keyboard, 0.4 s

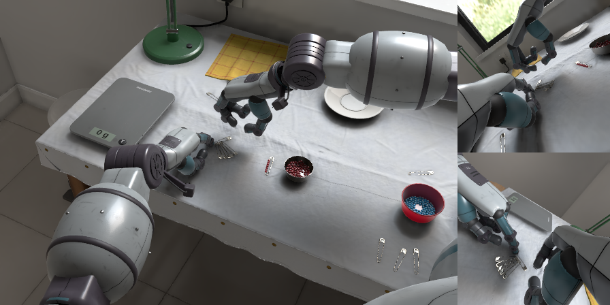R 34 843 865, -5 100 -1, -85 -3 53, 7, tips 24 39 133, 26 78 135, 9 54 93. L -82 888 774, 10 96 24, -33 26 -91, 0, tips 44 -95 117, 40 -139 149, 8 -50 80. Camera 877, 0 73 68, 100 -1 0

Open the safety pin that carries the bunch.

R> x1 L> w1 index 0 3 0
